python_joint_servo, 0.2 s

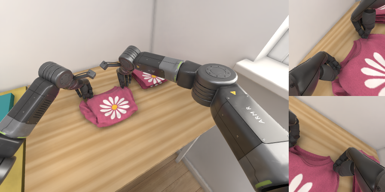R joints 97 9 -94 56 -106 58 -139, 679 -3 17, -13 4 -99, 97 22 -12, 0, tips 15 42 124, 18 50 125, 5 51 126, -13 47 121, -28 49 109. L joints 63 27 -41 88 40 -86 36, 620 160 15, -11 -10 -99, -99 4 11, 0, tips 17 -48 120, 21 -56 125, 4 -55 124, -12 -51 121, -27 -53 110. Torso joints 179. Base. Camera 163 -15 479, 67 -15 -73, -18 -98 3
right.servo_j([1.685, 0.160, -1.632, 0.975, -1.855, 1.019, -2.430])
right.gripper.move(0.000)
right.move_thumb(0.015, 0.042, 0.124)
right.move_index(0.018, 0.050, 0.125)
right.move_middle(0.005, 0.051, 0.126)
right.move_ring(-0.013, 0.047, 0.121)
right.move_little(-0.028, 0.049, 0.109)
left.servo_j([1.103, 0.470, -0.710, 1.536, 0.691, -1.499, 0.623])
left.gripper.move(0.000)
left.move_thumb(0.017, -0.048, 0.120)
left.move_index(0.021, -0.056, 0.125)
left.move_middle(0.004, -0.055, 0.124)
left.move_ring(-0.012, -0.051, 0.121)
left.move_little(-0.027, -0.053, 0.110)
torso.move(0.179)
base.move(0.000, 0.000, 0.000)

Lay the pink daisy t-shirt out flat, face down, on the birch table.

right.servo_j([1.691, 0.164, -1.633, 0.985, -1.858, 1.022, -2.424])
right.move_thumb(0.017, 0.064, 0.115)
right.move_index(0.020, 0.038, 0.120)
right.move_middle(0.005, 0.043, 0.122)
right.move_ring(-0.013, 0.048, 0.122)
right.move_little(-0.028, 0.050, 0.109)
left.servo_j([1.106, 0.475, -0.705, 1.543, 0.696, -1.494, 0.615])
left.move_thumb(0.017, -0.058, 0.116)
left.move_index(0.020, -0.046, 0.121)
left.move_middle(0.004, -0.051, 0.122)
left.move_ring(-0.012, -0.052, 0.121)
left.move_little(-0.028, -0.054, 0.110)
